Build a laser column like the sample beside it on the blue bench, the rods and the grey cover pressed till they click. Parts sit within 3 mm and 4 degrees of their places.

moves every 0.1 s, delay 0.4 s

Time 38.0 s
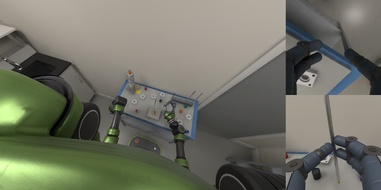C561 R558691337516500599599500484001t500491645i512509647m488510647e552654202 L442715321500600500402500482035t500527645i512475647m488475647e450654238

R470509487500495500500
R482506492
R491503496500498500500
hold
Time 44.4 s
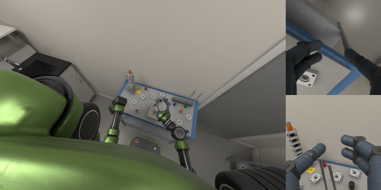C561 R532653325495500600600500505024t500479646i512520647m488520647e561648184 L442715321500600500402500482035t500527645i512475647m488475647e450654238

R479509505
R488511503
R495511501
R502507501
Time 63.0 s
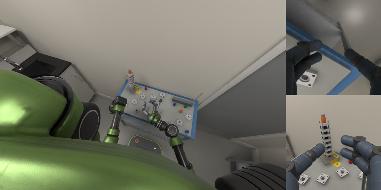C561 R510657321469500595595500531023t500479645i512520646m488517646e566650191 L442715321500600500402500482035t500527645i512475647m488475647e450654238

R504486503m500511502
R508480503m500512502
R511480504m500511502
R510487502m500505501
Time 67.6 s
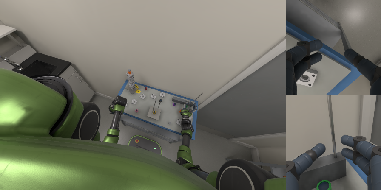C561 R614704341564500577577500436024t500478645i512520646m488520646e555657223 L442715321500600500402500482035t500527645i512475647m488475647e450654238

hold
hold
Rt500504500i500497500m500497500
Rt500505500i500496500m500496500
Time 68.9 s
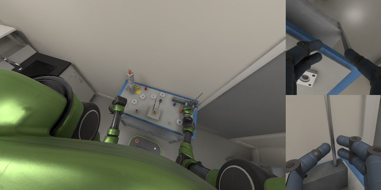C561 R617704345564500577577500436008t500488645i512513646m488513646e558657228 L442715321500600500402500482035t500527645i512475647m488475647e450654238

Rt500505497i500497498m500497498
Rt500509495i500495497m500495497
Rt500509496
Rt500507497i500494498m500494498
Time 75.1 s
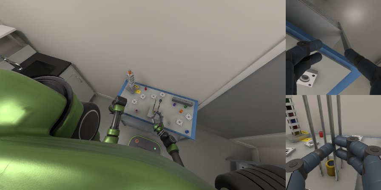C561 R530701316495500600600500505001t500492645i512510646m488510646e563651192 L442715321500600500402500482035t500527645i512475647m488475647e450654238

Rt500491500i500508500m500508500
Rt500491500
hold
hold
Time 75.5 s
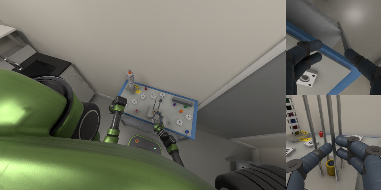C561 R530701316495500600600500505005t500490645i512512646m488512646e563651192 L442715321500600500402500482035t500527645i512475647m488475647e450654238

hold
R500493500t500499500
R500480500
R500464500
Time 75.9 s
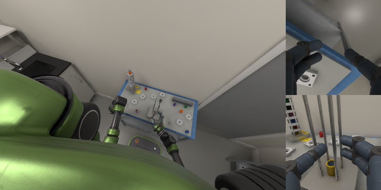C561 R530701316495500600600500505021t500481645i512519646m488519646e563651192 L442715321500600500402500482035t500527645i512475647m488475647e450654238

R500451499
R500442499501500500500
R500437499
R500436500
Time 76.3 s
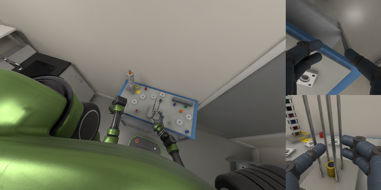C561 R530699316495500600600500505024t500479645i512520646m488520646e563651191 L442715321500600500402500482035t500527645i512475647m488475647e450654238

R500438500
R500442500
R500449499
R500457499
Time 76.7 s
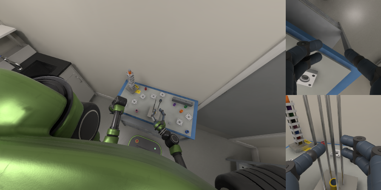C561 R530685316495501600600500505024t500479645i512520646m488520646e564647184 L442715321500600500402500482035t500527645i512475647m488475647e450654238

R500465500
R500475500
R500485500
hold
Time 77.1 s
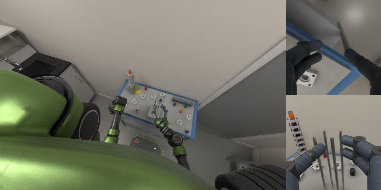C561 R530663316495500600600500505024t500479645i512520646m488520646e565644179 L442715321500600500402500482035t500527645i512475647m488475647e450654238

hold
hold
R492500505
R483500510
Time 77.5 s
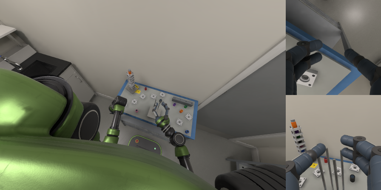C561 R530654316495500600600500505024t500479645i512520646m488520646e566643177 L442715321500600500402500482035t500527645i512475647m488475647e450654238

R476500515
R474500516
R478504513
R484508509
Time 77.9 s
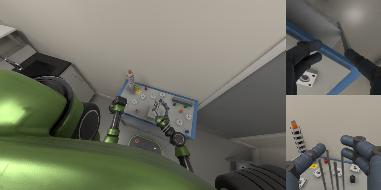C561 R529653316495500600600500505024t500479645i512520646m488520646e566644177 L442715321500600500402500482035t500527645i512475647m488475647e450654238

R491511504
R496510501
R499507499
R500504498
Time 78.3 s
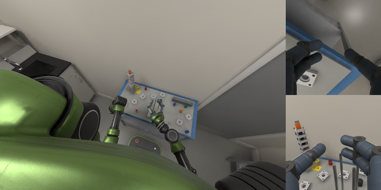C561 R522653321496500600600500504024t500479645i512520646m488520646e571647185 L442715321500600500402500482035t500527645i512475647m488475647e450654238

R501503498
R502504497
R502507498
R501510499m500501500
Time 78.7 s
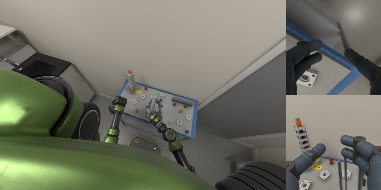C561 R519656322495499600600500505024t500479645i512520646m488520646e572648188 L442715321500600500402500482035t500527645i512475647m488475647e450654238

R500510499
R500508499
R501501499m500499500
R503493500
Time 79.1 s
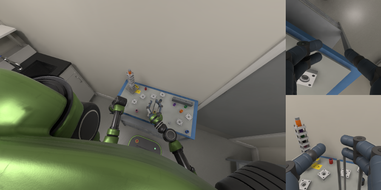C561 R520657322495499600600499505024t500479645i512520646m488520647e572648188 L442715321500600500402500482035t500527645i512475647m488475647e450654238

R507487500m500498500
R511483500
R510486500
hold
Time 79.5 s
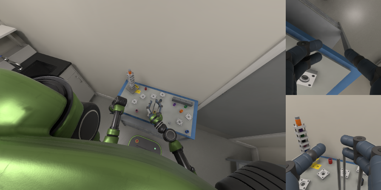C561 R520657322495499600600497505024t500479645i512520646m488521647e572648188 L442715321500600500402500482035t500527645i512475647m488475647e450654239

hold
hold
hold
R504496502503500496500t500496500i500505500m500505500 L509499510500501500500
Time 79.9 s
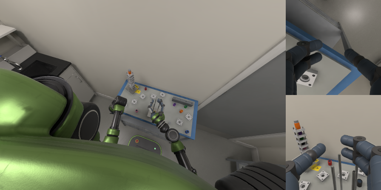C561 R523653322495500600600500505024t500479645i512520646m488520647e570647185 L442715321500600500402500482035t500527645i512475647m488475647e450654238

R509491505505500491500t500494500i500506500m500506500 L519497520500504500500
R516484509509500482500t500495500 L532495534500513500500
R521479512512500475500 L541494542500524500500
R525477514514499468500 L549494550500532500500
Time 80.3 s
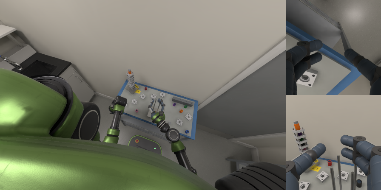C561 R523653322495500600600500505024t500479645i512520646m488520647e570647185 L442715321500600500402500482035t500527645i512475647m488475647e450654238

R526478514514498464500 L555494554500537500500
R525482513512496461500 L559493557500538500500
R524487511510495460500 L560494558500539499500
R522493509508493459500 L560494559500539499500
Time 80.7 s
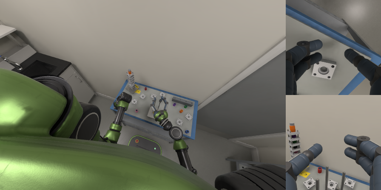C561 R528647325494490599598479504035t500473645i512525646m488525647e565648185 L452713332500600500400500499035t500527645i512475647m488475647e449656247

R520500506506492459500 L559495559501540499500
R518508503504490459500 L557496561501541499500
R517515501502489460500 L555497562501542499500
R517522498500488460500 L551497562501542499500
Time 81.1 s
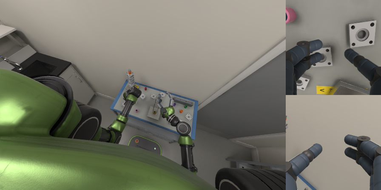C561 R536641329483481597580440502035t500473645i512526646m488525647e556650189 L470712350500600499408500540035t500527645i512475647m488475647e452657262

R517529496498487460500 L548498559501540499500
R518537492496486460500 L542499554501535499500
R520544490494485461500 L537499547501529499500
R523550487492485461500 L530499537501523499500
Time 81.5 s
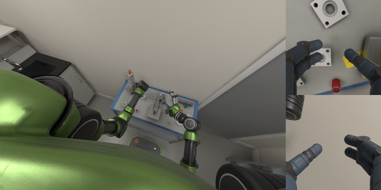C561 R540643330467486593549413505035t500473645i512526646m488525647e550653196 L487711368500600499431500573035t500527645i512475647m488475647e460656278

R526553484490485462500 L523499528501518499500
R529556480487485462500 L514499516
R533558476485485463500 L506499508
R536558471483485464500
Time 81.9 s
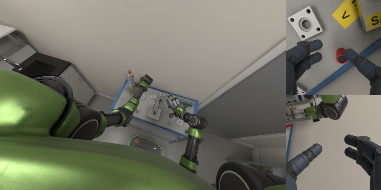C561 R547657328450511586500401512035t500473645i512526646m488525647e549654202 L503710388500600499470501595035t500527645i512475647m488475647e468651293

R539557467481485465500
R541555463479485466500
R544551460478485467500
R545547456477485468500
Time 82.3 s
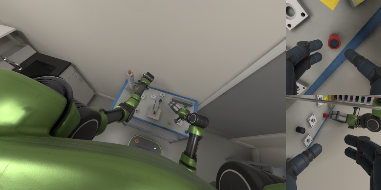C561 R556676321447544573456413521035t500473645i512526646m488525647e549655205 L507710393500600500482500598035t500527645i512475647m488475647e471648299

R546541453476485469500
R546535452475486471500
R544528452475487473500
R540521456476488476500
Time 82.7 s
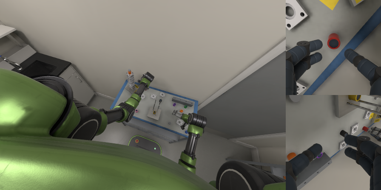C561 R570695309459576551424441527035t500473645i512526646m488525647e549655206 L507710394500600500482500598035t500527645i512475647m488475647e471648299

R534515461479490480500
R527509469483492484500
R520505476487494487500
R513502485491496492500
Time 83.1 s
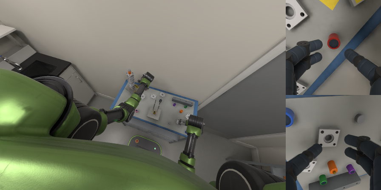C561 R586707294481596522406476525035t500473645i512526646m488525647e548655205 L507710394500600500482500598035t500527645i512475647m488475647e471648299

hold
L500499499500501500500
hold
hold
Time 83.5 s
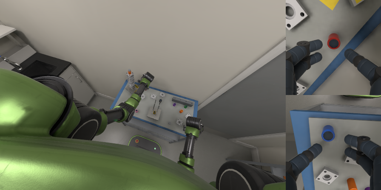C561 R595710283498600503402497518035t500473645i512526646m488525647e548655204 L507710394500600500482500598035t500527645i512475647m488475647e471648299

hold
L498508500
L496517500
L496523500
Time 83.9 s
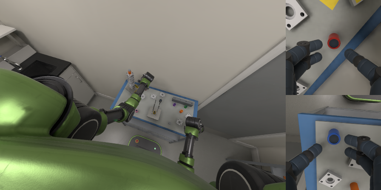C561 R597710282500600500402500517035t500473645i512526646m488525647e548655205 L507710394500600500482500598035t500527645i512475647m488475647e471648299

L497523500
L499520500
L499517499
L500511499
hold
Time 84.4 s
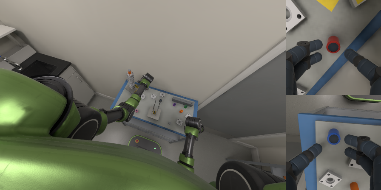C561 R597710282500600500402500517035t500473645i512526646m488525647e548655205 L507715394500600500483500598035t500527645i512475647m488475647e471648300

hold
hold
Lt500496500i500504500m500504500
Lt500490500i500505500m500505500
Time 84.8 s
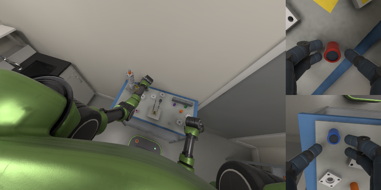C561 R597710282500600500402500517035t500473645i512526646m488525647e548655205 L506721394500600500482500598035t500527645i512475647m488475647e471647301

Lt500496500i500505500m500505500
Lt500496500i500505500m500505500
Lt500497500i500505500m500505500
Lt500499500i500501500m500501500
